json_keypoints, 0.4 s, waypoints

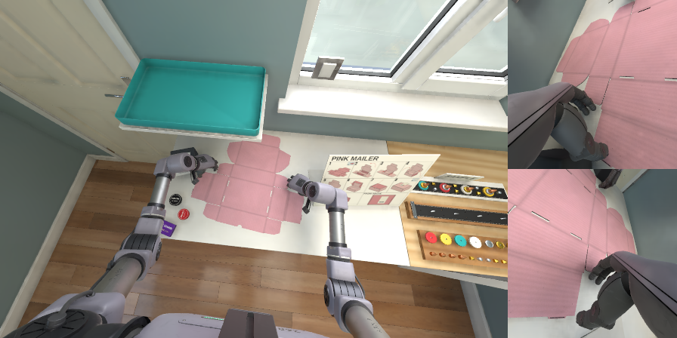R 453 -182 810, 9 -30 -95, 55 81 -21, 60, tips 15 9 125, 24 84 126, 5 84 125, -14 85 122, -36 85 109. L 492 278 810, -9 21 -97, -70 68 21, 62, tips 15 -8 124, 24 -85 126, 5 -85 126, -14 -86 122, -36 -86 109. Base. Head 7 69. Camera 215 7 1644, 36 4 -93, 12 -99 0
{"right": {"points": [442.8, -145.8, 924.0, 431.4, -214.6, 818.5, 475.1, -149.9, 801.8], "thumb": [15.3, 9.4, 124.6], "index": [23.9, 84.3, 125.5], "middle": [5.0, 84.1, 125.3], "ring": [-14.2, 84.9, 121.8], "little": [-36.0, 84.6, 109.2]}, "left": {"points": [502.3, 252.9, 926.6, 462.9, 305.6, 818.1, 520.8, 249.6, 801.1], "thumb": [14.7, -8.0, 124.4], "index": [24.0, -85.1, 125.7], "middle": [5.0, -85.4, 125.8], "ring": [-14.2, -85.7, 121.9], "little": [-36.2, -85.6, 109.2]}, "base": [0.0, 0.0, 0.000], "head": [0.121, 1.201]}

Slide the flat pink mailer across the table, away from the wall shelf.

{"right": {"points": [442.7, -145.0, 914.7, 431.4, -213.9, 809.2, 475.2, -149.1, 792.5], "thumb": [15.3, 9.9, 124.2], "index": [23.7, 84.1, 125.1], "middle": [5.0, 84.3, 125.3], "ring": [-14.3, 84.8, 121.8], "little": [-36.3, 85.1, 109.2]}, "left": {"points": [501.8, 252.6, 916.7, 462.3, 305.4, 808.3, 520.3, 249.3, 791.2], "thumb": [14.6, -8.1, 124.4], "index": [24.1, -85.3, 125.7], "middle": [5.0, -85.5, 125.8], "ring": [-14.3, -85.8, 121.9], "little": [-36.0, -85.3, 109.0]}, "base": [0.0, 0.1, 0.000]}
